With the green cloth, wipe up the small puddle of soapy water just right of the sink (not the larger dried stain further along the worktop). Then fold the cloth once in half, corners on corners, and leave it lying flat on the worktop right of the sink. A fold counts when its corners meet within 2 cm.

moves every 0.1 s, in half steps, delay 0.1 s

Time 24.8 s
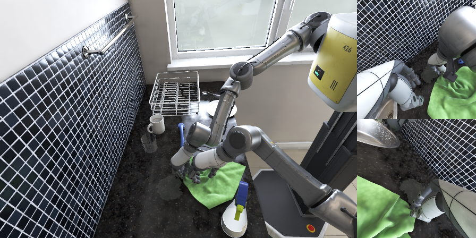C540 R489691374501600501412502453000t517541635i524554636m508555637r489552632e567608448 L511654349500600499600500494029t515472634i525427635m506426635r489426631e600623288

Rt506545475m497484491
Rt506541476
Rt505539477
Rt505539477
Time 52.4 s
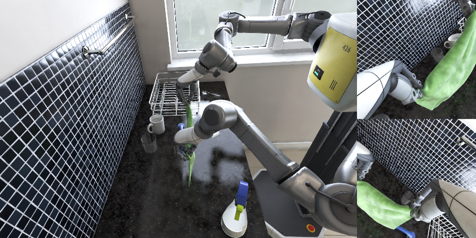C540 R499621421495600499401495491000t517541635i526554636m506554637r489551632e561566507 L496641365500600500597500478000t517461635i526446636m505446636r489448631e582615298

Rt506545475 Lt506454475
Rt506545475 Lt506454475
Rt506545475 Lt506454475
Rt506545475 Lt506454475
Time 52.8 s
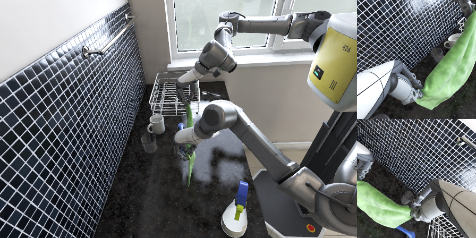C540 R499621421495600499401495491000t517541635i526554636m506554637r489551632e561566507 L496641365500600500597501478000t517461635i526446636m505446636r489448631e582615298

Rt506545475 Lt506454475
Rt506545475 Lt506454475
Rt506545475 Lt506454475
Rt506545475 Lt506454475
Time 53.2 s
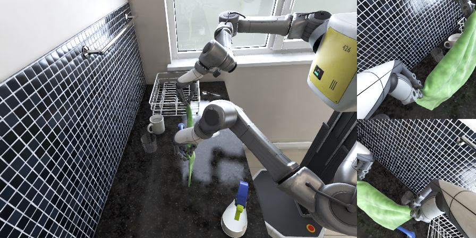C540 R499621421495600499401495491000t517541635i526554636m506554637r489551632e561566507 L496641365500600500597501478000t517461635i526446636m505446636r489448631e582615298

Rt506545475 Lt506454475
Rt506545475 Lt506454475
Rt506545475 Lt506454475
Rt506545475 Lt506454475
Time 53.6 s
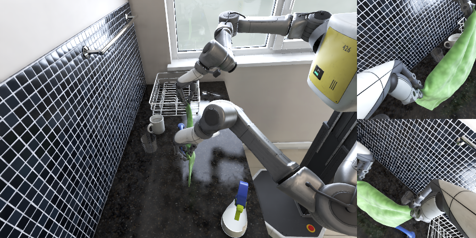C540 R499621421495600499401495491000t517541635i526554636m506554637r489551632e561566507 L496641365500600500597501478000t517461635i526446636m505446636r489448631e582615298

Rt506545475 Lt506454475
Rt506545475 Lt506454475
Rt506545475 Lt506454475
Rt506545475 Lt506454475
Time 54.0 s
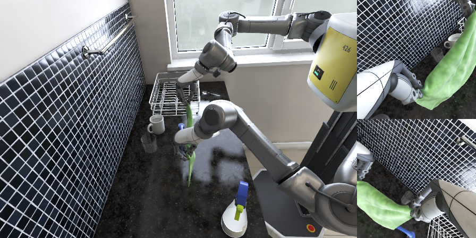C540 R499621421495600499401495491000t517541635i526554636m506554637r489551632e561566507 L496641365500600500597501478000t517461635i526446636m505446636r489448631e582615298

Rt506545475 Lt506454475
R507510505t506545475 L507508505500502498500t506454475
R514530507t506545475 L512530508t506454475
R527546511502502498500t506545475e503522505 L527546511499500496500t506454475
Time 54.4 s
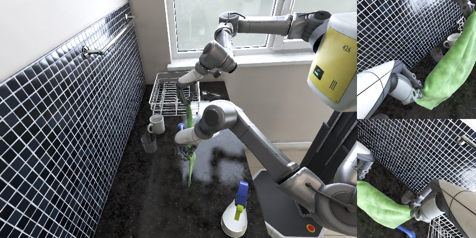C540 R500622421495600499401495491000t517541635i526554636m506554637r489551632e561567508 L497642365500600500597500477000t517461635i526446636m505446636r489448631e582615298

R546554513501502496500t506545475 L546552513499500494500t506454475
R564550511499502496500t506545475 L563550509497500495500t506454475
R575544507499502496500t506545475 L573544505497500495500t506454475
R574542503501502496500t506545475 L574540503499500494500t506454475
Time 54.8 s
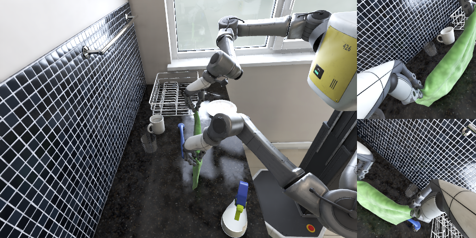C540 R512634423497600499400497493000t517541635i526554636m506554637r489551632e563575512 L509655367504600498597495477000t517461635i526446636m505446636r489448631e590622296

R569548500501502496500t506545475e502528502 L570548501498500492500t506454475
R565554498501502496500t506545475 L566556500498500492500t506454475
R563558499501502494500t506545475 L561558499498500492500t506454475
R563558499501502494500t506545475 L561556499498500492500t506454475
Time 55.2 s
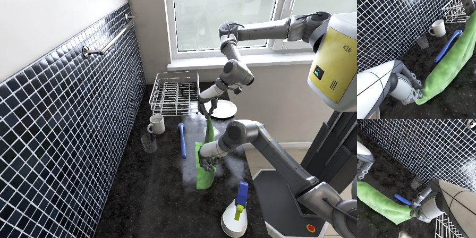C540 R525644422500600500400500494000t517541635i526554636m506554637r489551632e563580512 L522665366508600498597491478000t517461635i526446636m505446636r489448631e596627294

R565558498501502496500t506545475 L563556499498502492500t506454475
R565556498501502496500t506545475 L566556500498502492500t506454475
R565556498501502496500t506545475e507544492 L563556499498500492500t506454475
R557552500499502496500t506545475e507536494 L557550500499500494500t506454475
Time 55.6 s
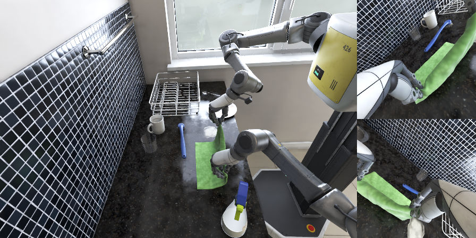C540 R538657421503600500400503496000t517541635i526554636m506554637r489551632e565591511 L535677366514599497596486477000t517461635i526446636m505446636r489448631e606633292

R545540501499502496500t506545475e509536494 L545540501499500496500t507454475
R531536500t506545475e507530494 L531526500499500496500t507454475
R515542501502500498500t506545475 Lt507454475
R502552502t506545475 L502500502t507454475
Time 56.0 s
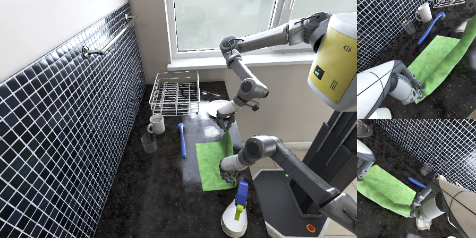C540 R547668421505600500400505497000t517541635i526554636m506554637r489551632e567600510 L543685365517598496596483478000t517461635i526446636m505446636r489448631e614636291

R498560500500500498500t506545475 L500498502t507454475
R500562502t506545475e511534496 Lt507454475
R503550503500500498500t506545475e509526496 Lt507454475
R502530502t506545475e508518498 Lt507454475
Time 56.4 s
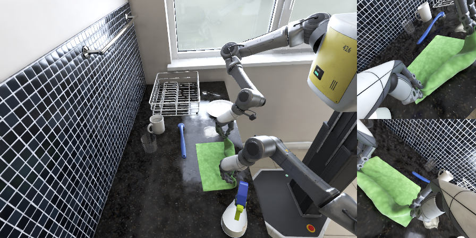C540 R546679421507600500400507497000t517541635i526554636m506554637r489551632e568606509 L543685365517598496596482478000t517461635i526446636m505446636r489448631e614636291

R502512502t506545475e504508499 Lt507454475
Rt506545475e500500500 Lt507454475
Rt506545475 Lt507454475
Rt506545475 Lt507454475
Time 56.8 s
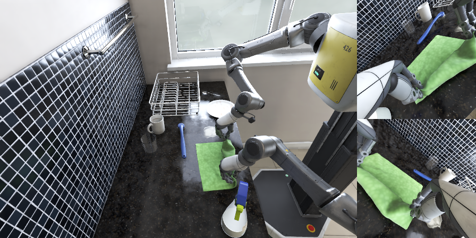C540 R546682421507600500400507497000t517541635i526554636m506554637r489551632e569608508 L543685365517598496596482478000t517461635i526446636m505446636r489448631e614636291

Rt506545475 Lt507454475
Rt506545475 Lt507454475
R500498500t506545475 Lt507454475
Rt506545475 Lt507454475
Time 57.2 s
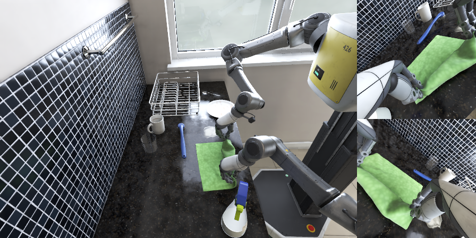C540 R546682421507600500400507497000t517541635i526554636m506554637r489551632e569608508 L543685365517598496596483478000t517461635i526446636m505446636r489448631e614636291

Rt506545475 Lt507454475
Rt506545475 Lt507454475
Rt506545475 Lt507454475
Rt506544476i492475487m499485491 Lt506455477i491525487
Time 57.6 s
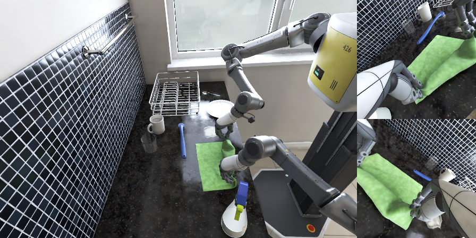C540 R546682421507600500400507497000t517541635i526554636m506554637r489551632e569608508 L543685365517598496596483478000t517461635i526446636m505446636r489448631e614636291

Rt504533484i495483492m499492494r500505500 Lt504466484i494517492m501507494r500496500
Rt501510495i498502499m500506498r500512501 Lt501488495i499497499m501494498r500491500
Rt499493499i500514501m501515499r500516500 Lt499505499i500485501m501486500r500480502
Rt498490500i501513499m501515500r500511500 Lt499509500i498485500m500486500r500485500
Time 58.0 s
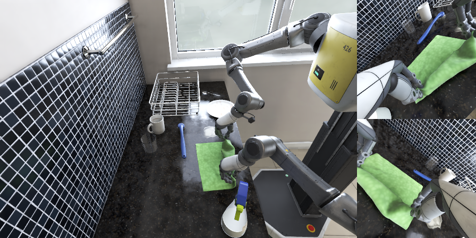C540 R546682421507600500400507497000t517542634i524558636m506557635r489559632e569608508 L543685365517598496596482478002t517460634i527442636m507441635r489443631e614636291

Rt498487500i501513498m501513500r500509499 Lt498511500i497487498m500488500
Rt499493501i500506499m500504500 Li498494499m500495500
Rt500498500i500501500r500503500 Lt500501500i499499500m499500500
R502496502t500499500i500500501m500500501r500502500 L502496502500500502500t500501500i500501500m500501500r500498500
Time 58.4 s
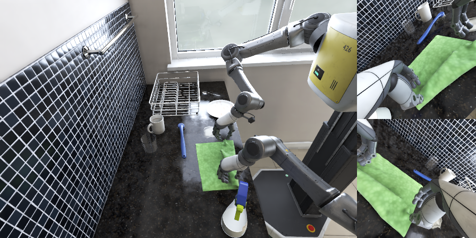C540 R546682421507600500400507497025t515530634i525571635m507571635r489570631e569608508 L543685365517598496596482477025t515470634i524428635m507429636r489430631e614636291

R502480502 L502482502500498502500
R500462502498500502500t500498500i500502500m500502500r500502500 L502466502501496504500t500502500i501499500m500498500r500497500
R494452501t500498500i500503500m500502499r500503500 L498454500499492506500t500502500i501497500m500497500r500497500
R482452502500498502500e486464503 L489452498499490506500e481488498
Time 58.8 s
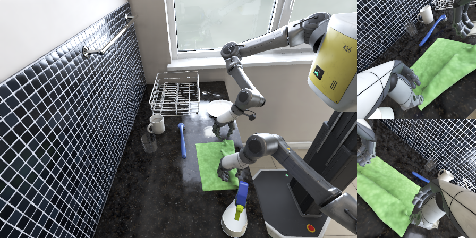C540 R545675421506600500400506497027t515529634i525572635m507572635r489572631e568605509 L543679365514599497597486481027t515471634i525428635m506428635r489427631e613635291

R455472501500498502500e487468497 L468466495501490506500t500501500i500498500
R432498498500498502500e490480492 L448486488502488508500
R416516498e491490486 L431502484500488508500
R412522498498498502500e492498483 L425514483500488508500
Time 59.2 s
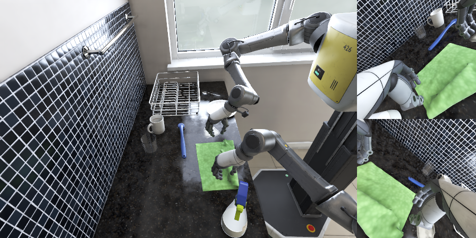C540 R534673421505600500400506495029t515528634i525574636m507573635r489574631e566600509 L534675363510599499599490488029t515472634i525426635m506426635r489426631e610634291

R416522499499498504500e494502481 L427518483500488508500
R424520500e493504477 L435514485500490510500
R442516498e496506480 L453510490500492508500
R461510500e497506486 L470506492501494506500
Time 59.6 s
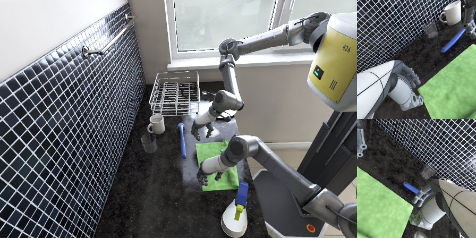C540 R517678420505600501400505494029t515528634i525574636m507573635r489574631e565600504 L519679360505600499600495496029t515472634i525426635m506426635r489426631e605635295

R482504500e498502490 L485502497
R496500501498500502500
L502498502
hold
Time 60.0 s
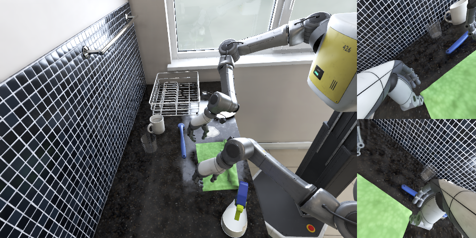C540 R513679420504600500400504494029t515528634i525574636m507573635r489574631e564600502 L516679359503600500600497498029t515472634i525426635m506426635r489426631e604635297

R500502502 L502500502
R500516502 L500516502
R501532504 L498530502
R501534504 L498532502
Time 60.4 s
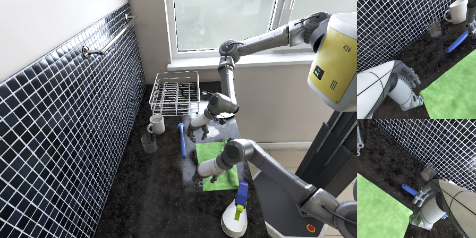C540 R513682420504600500400504494029t515528634i525574636m507573635r489574631e564601502 L515682359503600500600497497029t515472634i525426635m506426635r489426631e604636297

R498528502 L500528500
R500526502 L502524502
R502524502 L502524502
R502520502 L502522502
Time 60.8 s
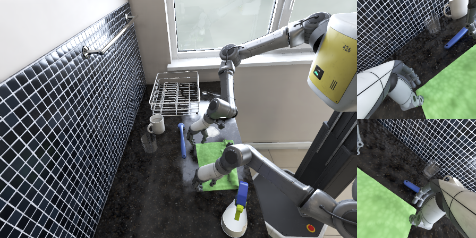C540 R512689420504600500400504494029t515528634i525574636m507573635r489574631e566606501 L515688359503600500600497498029t515472634i525426635m506426635r489426631e605639299

R502518502 L502520502
R502512502 L502510502
hold
hold
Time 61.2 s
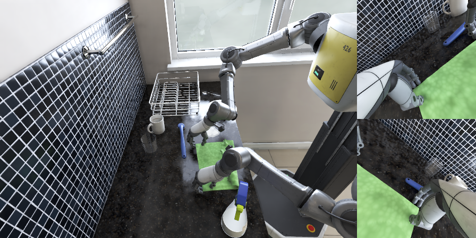C540 R512692420504600500400504494029t515528634i525574635m507573635r489574631e567609500 L515692359503600500600497497029t515472634i525426635m506426635r489426631e606640300

Rt500501500i500498500m500499500r500499500 Lt500499500i500501500m500502500r500502500
Rt501504500i500495500m500496500r500495500 Lt501496500i500504500m500505500r500505500
Lm500505500r500505500
Ri500494500m500496501r500495500 L502498502t501496500i500504500m500505500r500505500
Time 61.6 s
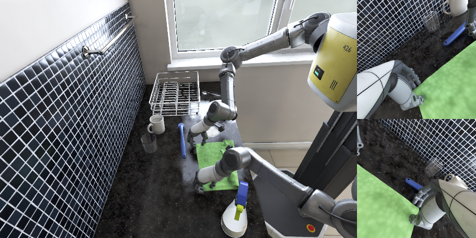C540 R512692420504600500400504494024t515530634i525570636m507570635r489570631e567609500 L515692359503600500600497498023t515469634i525429635m506430635r489430631e606640300

Rt501504501i500494500m500496501r500495500 Lt500497500i500504500m500505500r500505500
Ri500494500m500495500r500495500 Lt500497500i500504500m500505500r500505500
Rt501504500i500494500m500494500r500495500 Lt500497500i500504500m500505500r500505500
Rt501507500i500494500m500494500r500495500 Lt501497500i500505500m500505500r500505500
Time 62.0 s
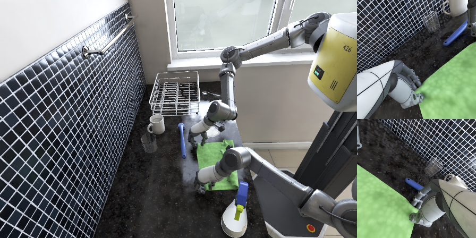C540 R512692420504600500400504494017t515532635i525564636m507566636r489565631e567609500 L515692359503600500600497498016t516467634i525433635m506436636r489435631e606640300

Rt501508500i500494500m500495500r500495500 Lt501496500i500505500m500505500r500505500
Rt501507500i500493500m500494500r500495500 Li500505500m500506500r500505500
Rt501508499i500493499m500494499r500495500 Lt501496500i500505500m500506499r500505500
Rt502509499i500493499m500494500r500495500 Lt501495500i500505500m500507499r500505500
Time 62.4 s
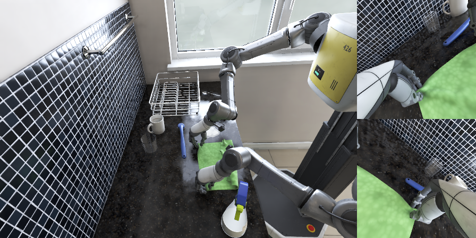C540 R512691420504600500400504494005t516537635i525558636m507559636r489559631e567609500 L515692359503600500600497498008t516464634i525439635m507440636r489441632e606640300

Rt501507499i500494498m500494499r500495500 Li500505500m500507499r500506500
Rt501504499m500494500r500495500 Lt500499500i500506500m500508499r500506500
Rt503521493i497490496m499494497r500496500 Li500506499m500503498
Rt505537484i494482492m499490494 Lt501496499i499503499m500503498
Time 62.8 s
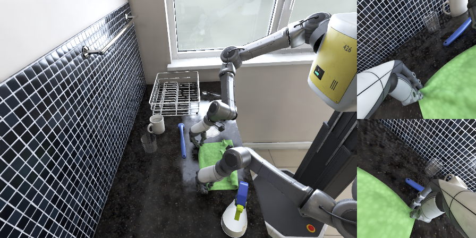C540 R512691420504600500400504494000t516538636i526554636m507554637r489553632e567609500 L515692359503600500600497498002t516463635i526444636m507445637r489448632e606640300

Rt507548474i492476488m499487492 Lt502479493i497509496m499507496
Rt507547474i492475487 Lt504464485i495516492m499512494
Rt507546474 Lt506455476i494523487m498515492
Rt507546474m503491494 Lt506456477i494522488
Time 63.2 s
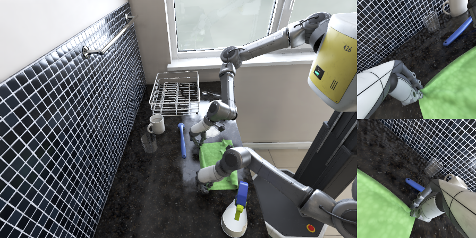C540 R512691420504600500400504494000t517541635i526554636m503551634r489550631e567609500 L515692359503600500600497498000t517461635i527447635m508445636r489449632e606640300

Rt506545475 Lt506457477i492520489
Rt506545475 Lt506457477i493522489m497516492
Rt506545475 Lt506457476i493523488
Rt506545475 Lt506457476i493524488m497517491
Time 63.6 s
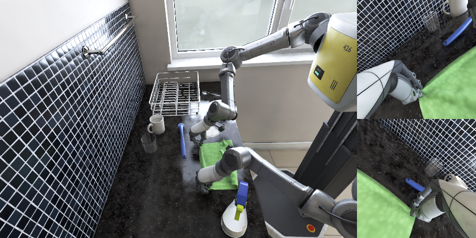C540 R512692420504600500400504494000t517541635i526554636m503551634r489550631e567609500 L515692359503600500600497497000t517460635i526446635m506445637r489449632e606640300

Rt506545475 Lt506457476
Rt506545475 Lt506457476
R501494504t506545475e496492499 L502492502t506456476
R501472504500500502500t506545475e493480504 L502470502498502500500t506456476
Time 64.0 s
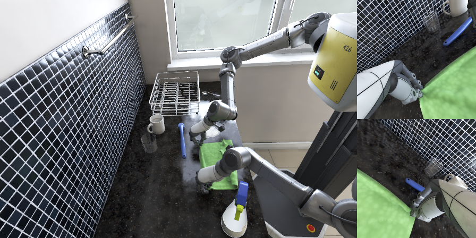C540 R512691420504600500400504494000t517541635i526554636m503551634r489550631e566608500 L515691359503600500600497498000t517460635i526446636m508446637r489449632e606640300

R501452504t506545475e490468508 L498448502498504500500t506456476i493524487
R500436502500498502500t506545475 L496434501500504502500t506456476
R498426500501498504500t506545475 L495426503500506502500t506456476
R492414502t506545475 L487412505500506500500t506456476
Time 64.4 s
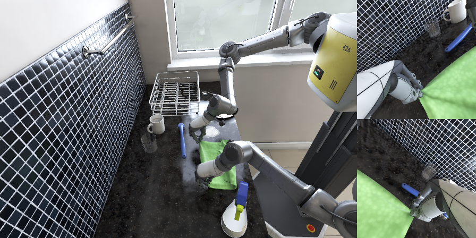C540 R511679420501600500400501493000t517541635i526554636m503551634r489550631e564601503 L514679359502600500600498494000t517459635i525446636m508446637r489449632e603635297

R487406505498500502500t506545475e486440511 L479406507500506500500t506456476e453452490
R483402506498500502500t506545475e486434511 L471402508500506500500t506456476
R482402504501498504500t506545475e487434507 L471400508500508500500t506456476
R482400504501498504500t506545475e489434504 L471400508500508502500t506456476
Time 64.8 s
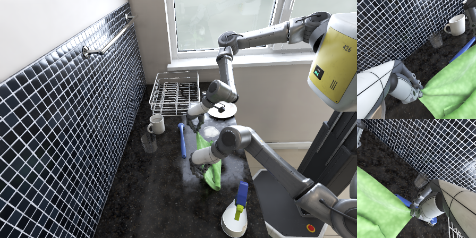C540 R508662421499600500400499493000t517541635i526554636m503551634r489550631e562591505 L509661360502600500600498490000t517459635i525446636m508446637r489449632e596628295

R482398504t506545475 L471398508500506502500t506456476
R483400506500500502500t506545475 L471400508500506502500t506456476
R482400504499498504500t506545475 L471400508500508502500t506456476
R482402504t506544475e497438503 L473402506500506500500t506456476i493525487
